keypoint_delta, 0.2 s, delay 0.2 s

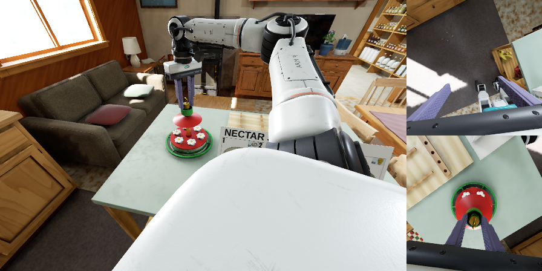R -71 311 575, -1 100 0, -82 -1 -58, 37. L -431 117 -56, 0 100 0, 47 0 88, 128. Base. Head -62 40. Camera 526, 0 64 77, 100 0 0

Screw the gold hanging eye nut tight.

R500500500469499480531500521 L500500500 B500500500 E500500
